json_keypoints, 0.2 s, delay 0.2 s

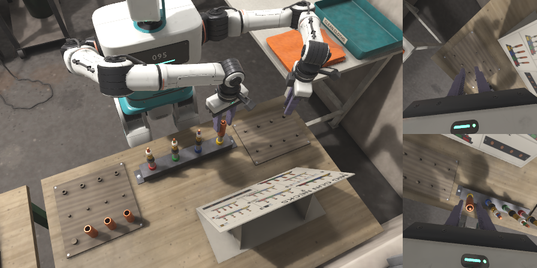R 358 147 154, 0 0 -100, 21 -98 0, 40. L 380 395 168, 0 0 -100, 87 -48 0, 29. Base. Camera 831 -149 991, -47 22 -85, 37 93 3
{"right": {"points": [358.0, 147.3, 273.7, 351.8, 176.9, 153.7, 364.6, 117.9, 153.7]}, "left": {"points": [380.7, 395.6, 288.2, 402.0, 383.4, 168.2, 358.7, 407.3, 168.2]}, "base": [0.0, 0.0, 0.000]}

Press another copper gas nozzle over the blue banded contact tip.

{"right": {"points": [369.4, 111.8, 339.1, 362.3, 141.4, 219.1, 377.2, 82.8, 219.0]}, "left": {"points": [380.6, 395.6, 288.1, 401.9, 383.4, 168.1, 358.7, 407.3, 168.2]}}
